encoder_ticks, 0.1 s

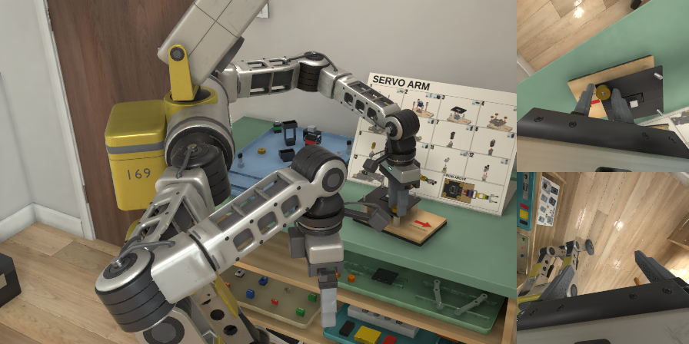R joints 98 110 -74 134 -75 108 -155, 220 -409 249, 0 0 -100, 0 -100 0, 110. L joints 85 25 -99 84 -93 78 -110, 488 100 72, 0 0 -100, -19 98 0, 32. Torso joints 414. Base. Camera 90 -1194 876, 5 88 -46, 99 -9 -6
3158,3300,1207,3567,1189,3281,290,110,3015,2336,920,2999,990,2938,797,32,414,0,0,2048

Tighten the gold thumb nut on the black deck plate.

3156,3303,1202,3569,1185,3276,288,110,3012,2337,919,2999,987,2935,1094,32,417,0,0,2048
